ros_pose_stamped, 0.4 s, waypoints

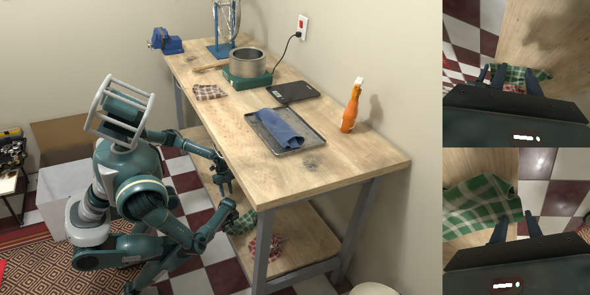R 439 -41 262, 2 15 -99, -97 -23 -6, 37. L 493 106 359, 6 -37 -93, 99 17 -1, 38. Base. Camera 42 -1081 1647, 27 75 -61, 94 -34 -1
right_pose: {position: {x: 0.4391, y: -0.0410, z: 0.2616}, orientation: {x: -0.785, y: 0.615, z: 0.037, w: 0.065}}
right_gripper: {position: 0.0369}
left_pose: {position: {x: 0.4933, y: 0.1055, z: 0.3592}, orientation: {x: 0.632, y: 0.752, z: -0.124, w: 0.143}}
left_gripper: {position: 0.0375}
base: {forward: 0.0000, left: 0.0000, turn_left: 0.000}

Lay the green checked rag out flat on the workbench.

right_pose: {position: {x: 0.4393, y: -0.0409, z: 0.2566}, orientation: {x: -0.785, y: 0.615, z: 0.037, w: 0.065}}
left_pose: {position: {x: 0.4934, y: 0.1056, z: 0.3592}, orientation: {x: 0.632, y: 0.752, z: -0.124, w: 0.143}}
